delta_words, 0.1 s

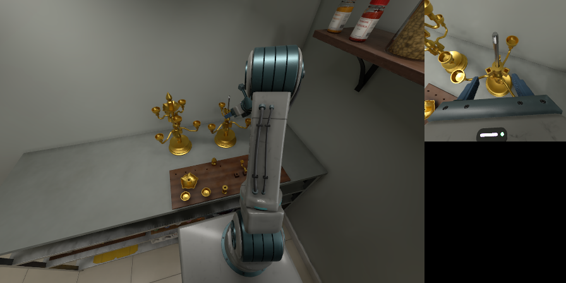R 109 531 679, -43 75 50, 76 0 65, 74. Base. Camera 783, 0 75 67, 100 0 0

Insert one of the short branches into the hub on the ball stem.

R right 13 down 4 near 28 ccw 15 tipright 1 close 34 B500500500
